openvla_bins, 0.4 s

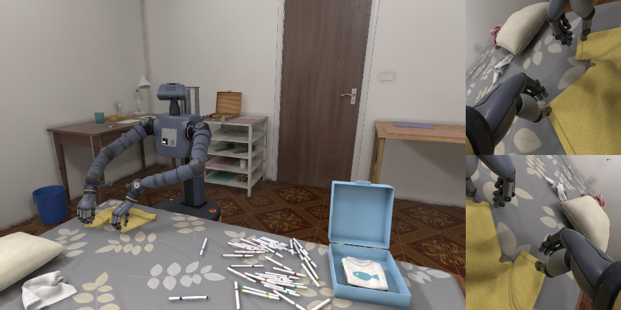R -750 344 1517, 0 96 28, 4 28 -96, 21, tips 15 29 124, 21 65 126, 4 65 125, -12 65 121, -27 67 109. L -575 363 1477, 0 96 27, 75 -18 64, 21, tips 15 -29 125, 21 -65 125, 4 -65 125, -12 -65 122, -28 -68 110. Base. Camera 791, 0 -96 -28

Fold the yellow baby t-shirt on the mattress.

128 141 129 128 126 127 57 128 128 128 128 128 128 128 128 128 128 128 128 128 128 128 128 137 130 128 128 128 57 128 128 128 128 128 128 128 128 128 128 128 128 128 128 128 128 128 128
